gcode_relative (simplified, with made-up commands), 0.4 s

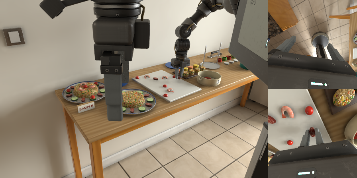R 243 -590 48, 0 0 -100, -94 -35 0, 19. L 514 369 441, 0 0 -100, 0 -100 0, 110. Camera 477 669 604, 4 -89 -46, -100 -5 1

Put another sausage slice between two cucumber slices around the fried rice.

T1 G91 G1 X66.5 Y38.2 Z22.1 A0.0 B-0.2 C-3.3 S17.7
